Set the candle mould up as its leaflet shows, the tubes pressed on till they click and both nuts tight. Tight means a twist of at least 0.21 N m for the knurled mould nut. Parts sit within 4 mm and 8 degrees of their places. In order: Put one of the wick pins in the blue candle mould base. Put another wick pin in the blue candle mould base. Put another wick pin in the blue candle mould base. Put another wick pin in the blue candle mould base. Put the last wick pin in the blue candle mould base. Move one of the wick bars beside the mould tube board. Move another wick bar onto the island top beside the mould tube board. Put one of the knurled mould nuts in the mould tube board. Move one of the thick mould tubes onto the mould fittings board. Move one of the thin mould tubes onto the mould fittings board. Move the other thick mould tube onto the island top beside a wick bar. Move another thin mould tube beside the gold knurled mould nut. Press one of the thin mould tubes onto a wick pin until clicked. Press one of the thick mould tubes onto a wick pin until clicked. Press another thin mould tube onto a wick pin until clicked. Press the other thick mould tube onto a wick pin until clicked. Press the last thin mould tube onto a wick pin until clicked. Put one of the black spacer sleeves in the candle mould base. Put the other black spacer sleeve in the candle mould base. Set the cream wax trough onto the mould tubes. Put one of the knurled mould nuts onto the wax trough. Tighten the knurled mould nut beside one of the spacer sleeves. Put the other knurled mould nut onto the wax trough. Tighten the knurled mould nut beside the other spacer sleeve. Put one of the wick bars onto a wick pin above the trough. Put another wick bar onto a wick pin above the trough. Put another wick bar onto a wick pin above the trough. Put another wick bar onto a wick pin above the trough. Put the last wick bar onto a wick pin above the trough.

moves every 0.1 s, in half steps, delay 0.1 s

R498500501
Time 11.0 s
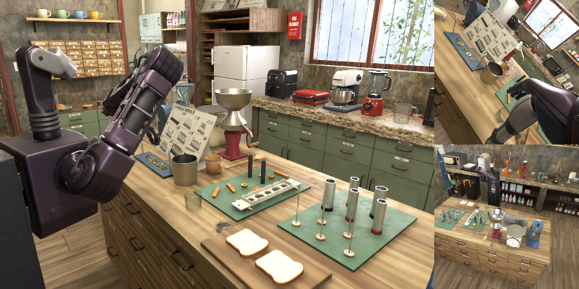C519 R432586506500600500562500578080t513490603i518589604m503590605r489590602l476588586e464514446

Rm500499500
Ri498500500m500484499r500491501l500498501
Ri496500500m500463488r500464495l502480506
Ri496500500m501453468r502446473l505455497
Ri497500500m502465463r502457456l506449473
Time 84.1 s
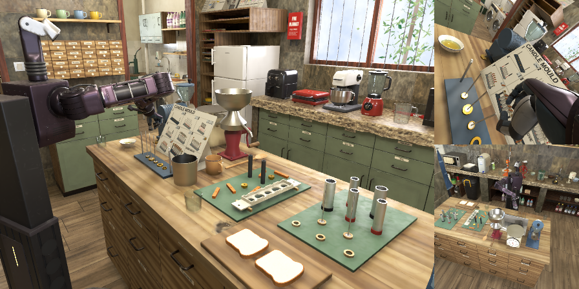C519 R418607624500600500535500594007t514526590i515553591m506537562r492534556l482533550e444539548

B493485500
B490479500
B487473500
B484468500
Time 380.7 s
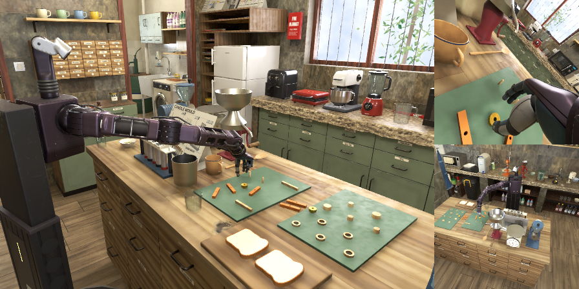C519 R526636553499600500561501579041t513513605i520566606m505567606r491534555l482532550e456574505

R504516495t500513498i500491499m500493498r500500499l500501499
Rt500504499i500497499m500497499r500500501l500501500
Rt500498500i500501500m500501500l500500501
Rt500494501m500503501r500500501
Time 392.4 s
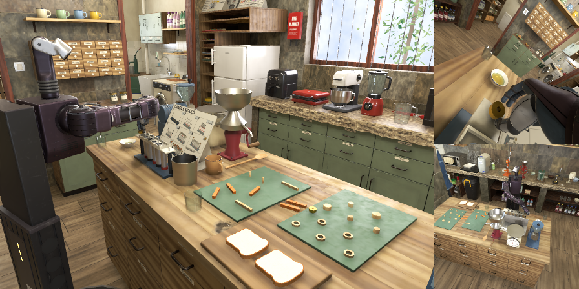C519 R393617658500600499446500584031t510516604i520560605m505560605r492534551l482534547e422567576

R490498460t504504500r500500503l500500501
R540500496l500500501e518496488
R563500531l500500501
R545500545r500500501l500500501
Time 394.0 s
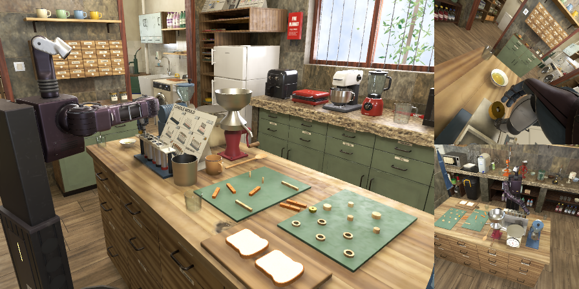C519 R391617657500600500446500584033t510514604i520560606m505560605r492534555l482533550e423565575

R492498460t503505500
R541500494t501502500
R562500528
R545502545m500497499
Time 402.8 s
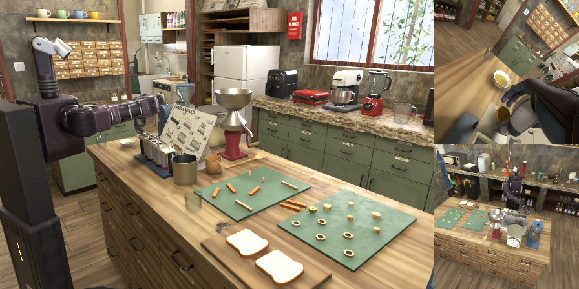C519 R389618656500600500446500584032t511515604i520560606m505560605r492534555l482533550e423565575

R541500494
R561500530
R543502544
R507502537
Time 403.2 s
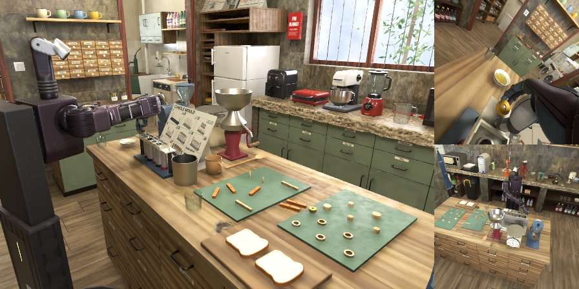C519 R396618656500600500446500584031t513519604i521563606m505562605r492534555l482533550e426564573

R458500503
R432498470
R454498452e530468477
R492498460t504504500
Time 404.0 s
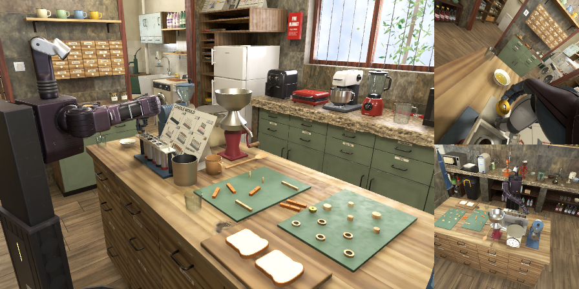C519 R396618656500600500446500584031t513519604i521563606m505562605r492534555l482533550e426564573

R458498503
R435498473
R467498470e517478489
R505498487
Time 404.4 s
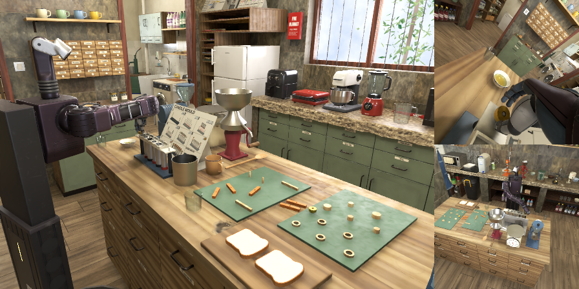C519 R390618656500600500446500584032t511515605i520560606m505560605r492534555l482533550e423565575

R523500500
R514502503
R502500501
hold
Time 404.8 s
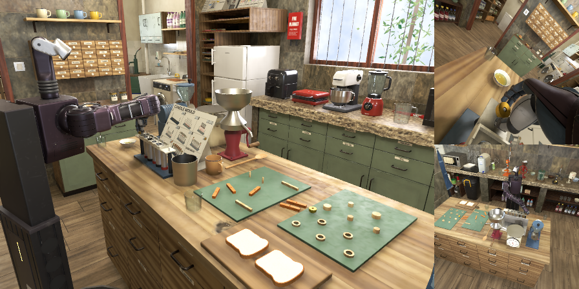C519 R393618656500600500446500584029t513519605i520560606m505560605r492534555l482533550e424564574

hold
hold
Rt500505500i500494500m500496500
hold
Rt500505500i500494500m500496500
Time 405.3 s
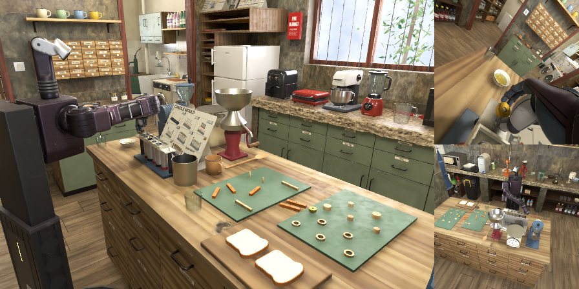C519 R393618656500600500446500584027t513519605i520559606m505559605r492534555l482533550e424564574

Rt500501500i499498500m500499500
Rt501511497i499494498m500496498r500500499l500500499
Rt502521493i498489496m500491496r500500498l500500498
R498500499500502500500t503527490i498486495m500488495r500500497
R497498501500514500500t503525490l501500498
R497498501501528498500t503526490i498486496m499487496r500500498l501500498
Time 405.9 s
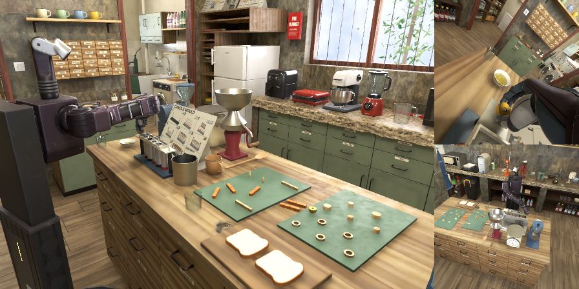C519 R393618656500600500446500584019t513524604i520555605m505556605r492533553l482533548e424564574

R497498501501536498500r500500498
R497498501503538499500r500500498l500500498
R497498501502538501500t505523492i497489496m500490496r500500498l500500498
R499498502500538500500t506525490i497488495m500489495r500500498
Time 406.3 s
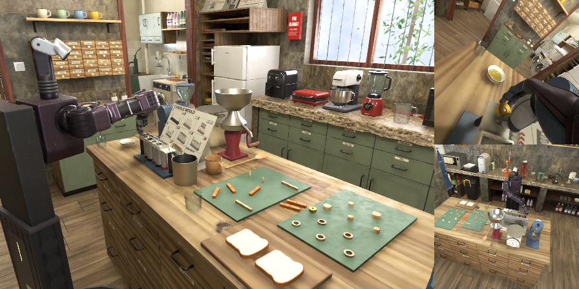C519 R393618656500600500465500594018t510524604i521554606m504555605r492533551l483533546e424559574

R499498502500540500500t507526489r500501498l500501498
R499498502500540500500m500488495
R499498502500538500500t508526489
R499498502500536500500e487490506
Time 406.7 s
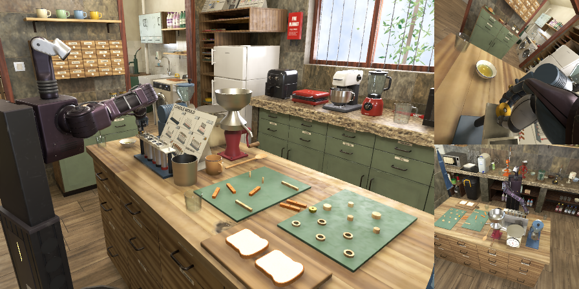C519 R392618656500600500490500599018t510524604i521553605m505555605r492534549l482533544e422553575

R499498502501530498500t509526490r500501499l500501499
R499498502501522498500
R500498500500516500500e497504503
R500498500500514500500
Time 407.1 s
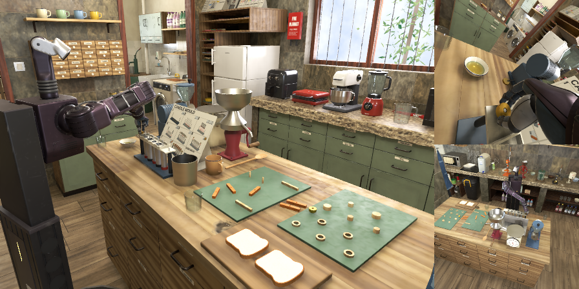C519 R392618656500600501509499600018t509523604i522553605m505555605r492535548l482534543e419551576

R500498500500514500500t511527489i496488496r499501499
R498500499500498500500
hold
hold
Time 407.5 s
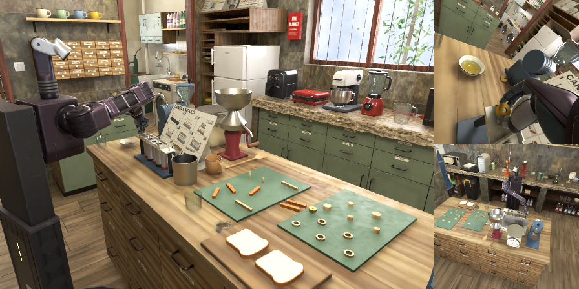C519 R393618656500600501515499599018t510523604i520554605m505555605r491536547l482535543e419552576

hold
Rt510527489i498485495m500490495
R496500500500504500500
R496498500498518499500
R496498500498530499500
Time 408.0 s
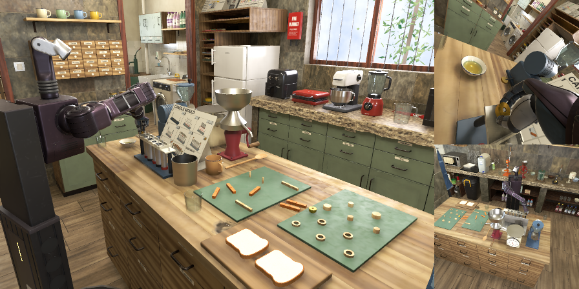C519 R393618656500600501513499599018t511523604i520554605m505554604r491536547l482535543e420552576

R493498502499538497500
R493498502501536498500t512527489m499490496e483508511
R494498500500524500500
R496498500
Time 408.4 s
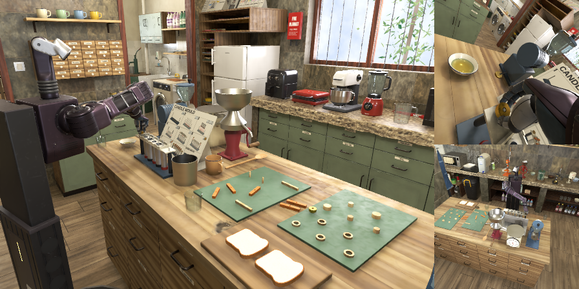C519 R393618656501600500533500594018t509524604i521554605m505554604r491536547l482535543e416552578

Rt515527489
hold
hold
R493498502501508498500
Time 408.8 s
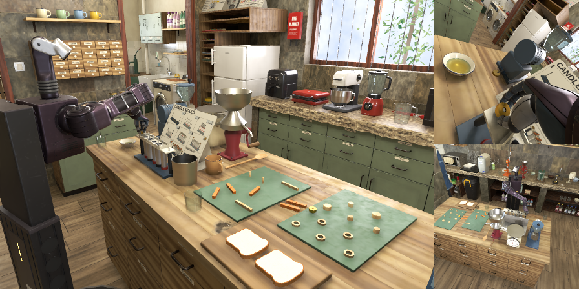C519 R393618656500600500537500593018t509524604i521554605m505554604r491536547l482535543e416553578

R493498502501516498500t516527488e493514506
R493498502500522500500e495526507
R493498502500524500500e495530507
R493498502500518500500
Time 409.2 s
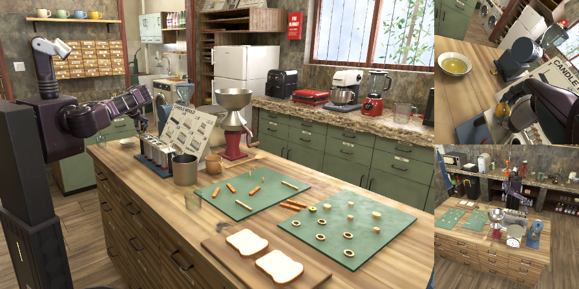C519 R393618656500600500544500590018t510524604i521554605m505554604r491536547l482535543e416555579

R493498502500510500500i496485494
hold
hold
R494500500500486500500t511519494i498490497m500494498e512516496
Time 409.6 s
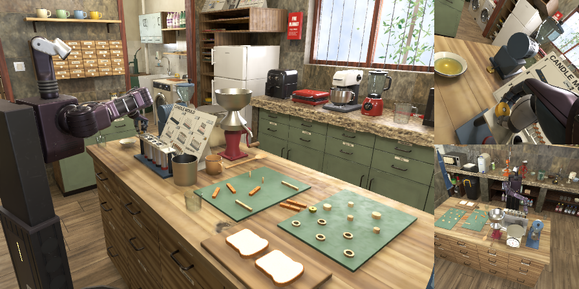C519 R393618656500600500551500586018t510523604i520554605m505554604r491536547l482535543e415557579

R496498500500470500500t503505499i500497499m500498499
R496498499500468500500t500498500i501501500m500502500
R496494500500480500500t500496500i501503500m500504500
R494476500501510498500t500494500i500506500m500507500r500500501l500500501
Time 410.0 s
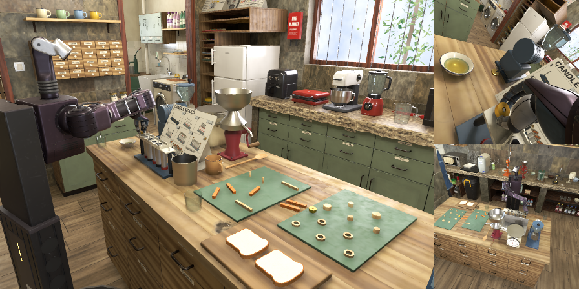C519 R393618656500600500538500593021t510522604i520556606m505555604r491536547l482535543e419559577

R496456499501534498500t502492500i500509500m500509501r500500503l500500502
R496436499500534500500t502495500i500506500m500505501r500497504l500499502
R498428499r500499505l501498505
R498434499t501500500m501500500l500499503e493460497
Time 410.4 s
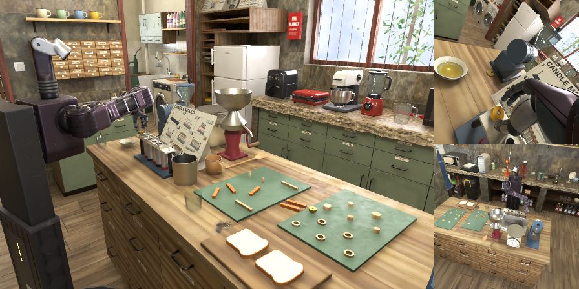C519 R392611656501600500549500587036t511515604i520564606m505564605r491535549l482534544e417556578

R499450497r500500503e495466496
R498472499r500499502l500500501
R498488499r500500502
Rr500500502l501500501
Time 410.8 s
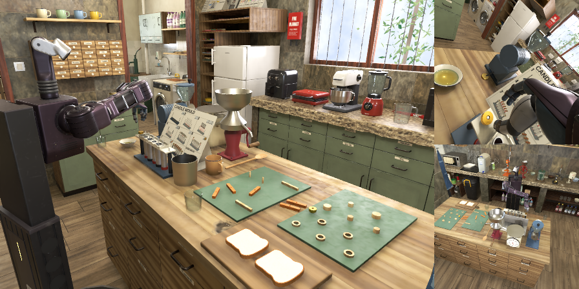C519 R393601656500600500551500586037t512515604i520564606m506564605r491534554l481533548e416549577

Rl501500501
Rl500500501
Rl500500501 B499498500
Rl500500501 B498493501
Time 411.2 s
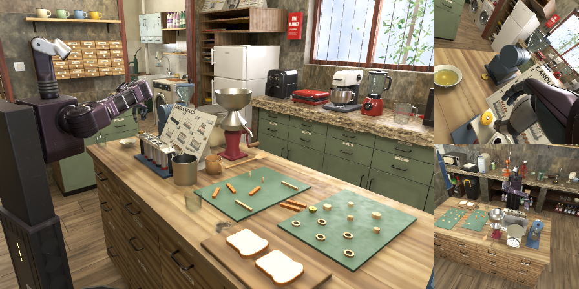C519 R393601656500600500551500586036t512515604i520564606m506564605r491534556l482533549e416549577

B495486503
B492479504
B489472505
B487464506
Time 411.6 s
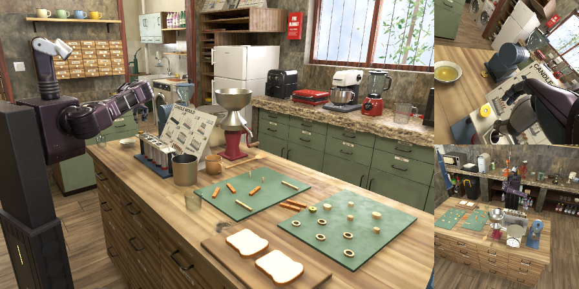C519 R395601651500600500550500587036t512515604i520564606m506564605r491534556l482533550e419549573

B485457508
B483452508
B480447509
B479443510
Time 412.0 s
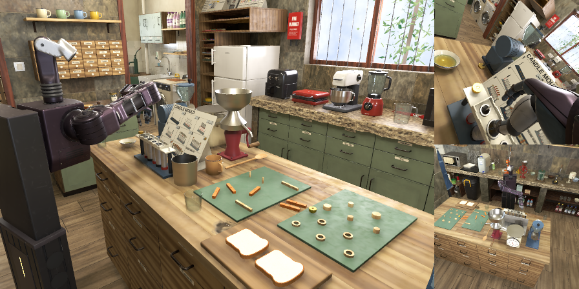C519 R404601636500600500548500588036t512515604i520564606m506564605r491534556l482533550e428549560

B478439511
B477436511
B476434512
B475432512
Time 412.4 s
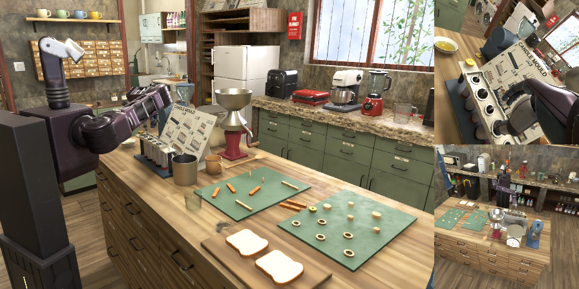C519 R416601615500600500545500589036t512515604i520564606m506564605r491534556l482533550e442549540

B475431512
B476432512
B476434512
B477436511
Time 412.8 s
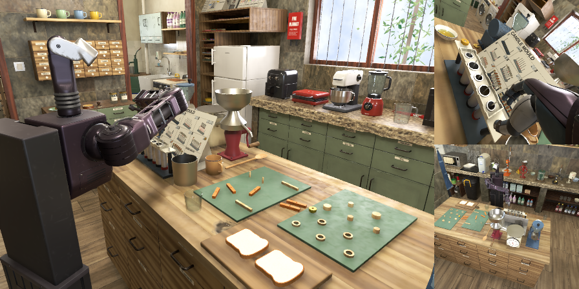C519 R430600591500600500542500591036t512515604i520564606m506564605r491534556l482533550e459549518

B478439511
B479442510
B480446510
B483452509
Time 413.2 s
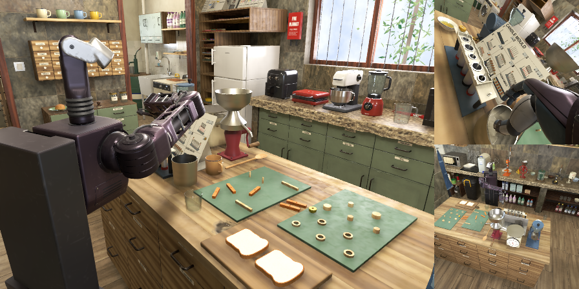C519 R445601570500600500539500592036t512515604i520564606m506564605r491534556l482533550e479549495

B485458507
B486463506
B489470505
B492477504
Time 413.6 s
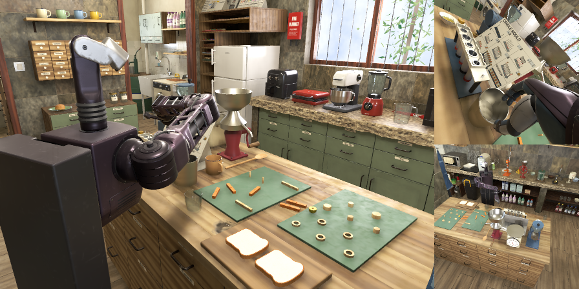C519 R453601559500600500537500593036t512515604i520564606m506564605r491534556l482533550e487549486

B494485503
B497492502
hold
hold
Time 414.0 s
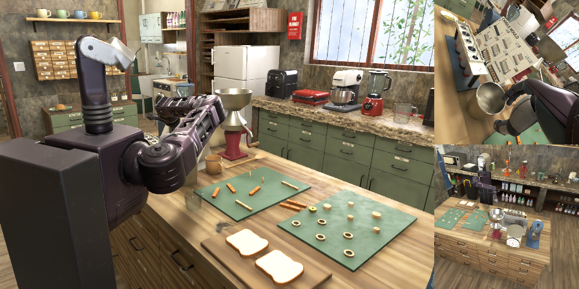C519 R456600555500600500536500593036t512515604i520564606m506564605r491534556l482533550e491549481

hold
hold
hold
hold
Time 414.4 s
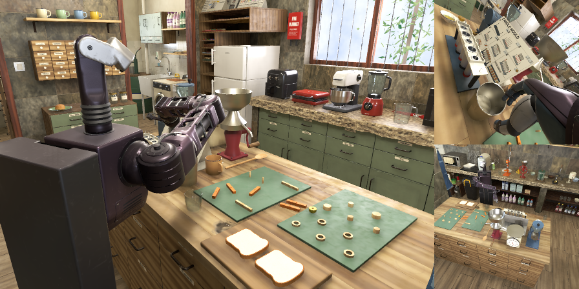C519 R456601555500600500536500593036t512515604i520564606m506564605r491534556l482533550e492549481

hold
R502500497
R526508487
R556516475
R589526462
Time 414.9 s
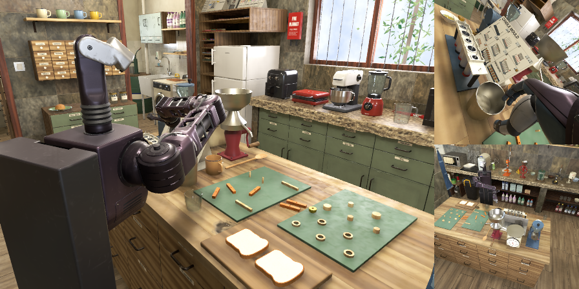C519 R459602554500600500536500593036t512515604i520564606m506564605r491534556l482533550e497550479

R611532453500498500500e598508448
R620536450e602512437
R624536447e596514431
R621536448500498500500e589520427
